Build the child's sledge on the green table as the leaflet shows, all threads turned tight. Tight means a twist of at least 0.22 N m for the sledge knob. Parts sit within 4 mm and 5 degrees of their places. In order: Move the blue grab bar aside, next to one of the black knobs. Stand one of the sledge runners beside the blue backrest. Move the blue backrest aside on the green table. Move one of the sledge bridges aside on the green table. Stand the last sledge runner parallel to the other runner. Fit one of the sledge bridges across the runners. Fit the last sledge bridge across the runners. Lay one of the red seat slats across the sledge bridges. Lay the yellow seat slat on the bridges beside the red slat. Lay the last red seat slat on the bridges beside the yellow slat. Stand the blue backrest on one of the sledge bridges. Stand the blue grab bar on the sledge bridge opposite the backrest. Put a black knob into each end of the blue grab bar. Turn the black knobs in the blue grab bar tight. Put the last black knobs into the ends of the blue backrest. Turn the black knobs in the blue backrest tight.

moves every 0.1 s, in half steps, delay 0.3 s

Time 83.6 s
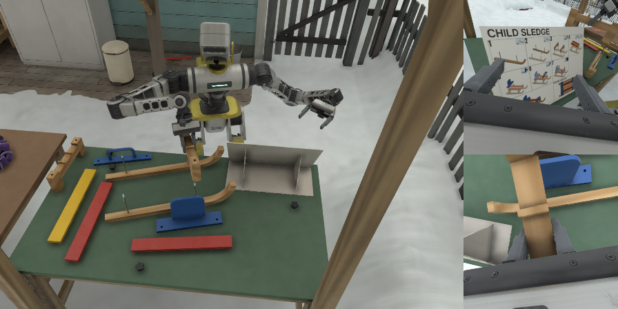C544 R463765530514588454404501471034e386735564 L599763581434519427426502568110e592788666

hold
R502522501
R502546504
R499556504
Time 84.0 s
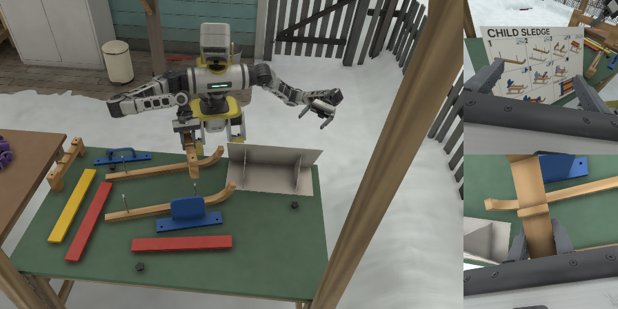C544 R462766534512588454403500476034e386733564 L599763581434519427426502568110e592788666

R500552503
R502538501
R500524500502500501500
R499512502
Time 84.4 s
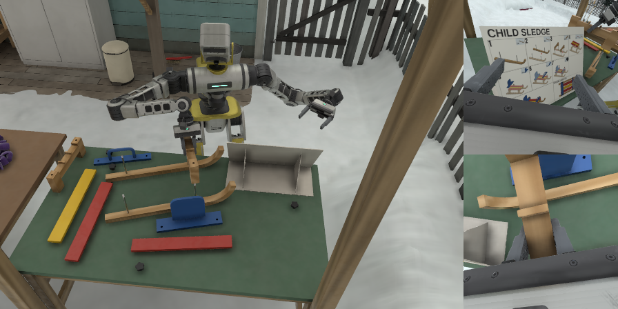C544 R462775534512588454403500476034e385737565 L599763581434519427426502568110e592788666

R499510502
R500510500
hold
hold
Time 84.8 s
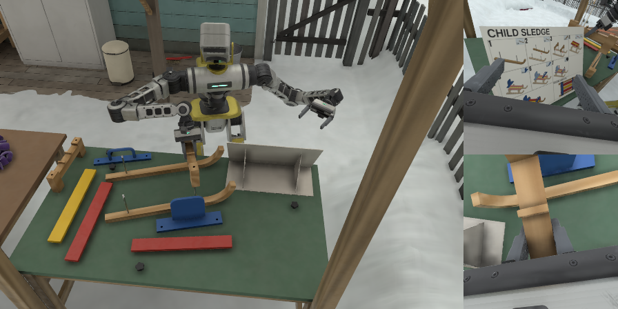C544 R462780534511587453403500476034e385739565 L599763581434519427426502568110e592788666

hold
R500494500
R500484500
R501472498
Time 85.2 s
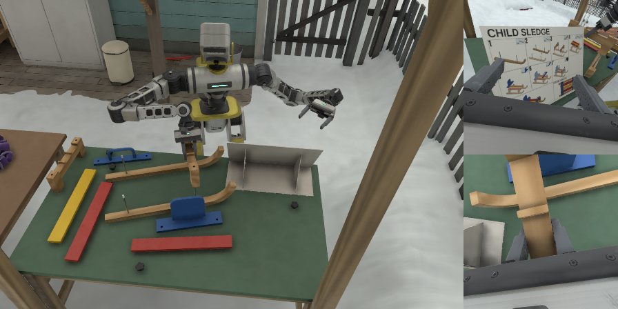C544 R462780534511588453403500476034e385740565 L599763581434519427426502568110e592788666

R500464500
R500468500
R500476500
R500486500
